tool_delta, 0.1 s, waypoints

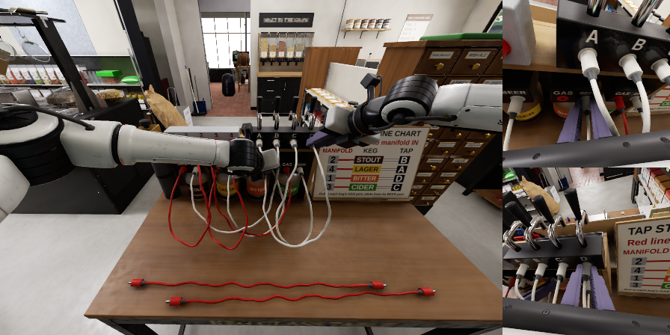R 197 241 474, -24 66 71, 94 34 0, 16. L 47 351 479, 27 66 70, 94 -34 -3, 16. Base. Head 0 35. Camera 533, 0 57 82, 100 0 0

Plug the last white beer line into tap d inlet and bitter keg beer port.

R499499498500500500484 L499500499500501500508 B500500500 E502500
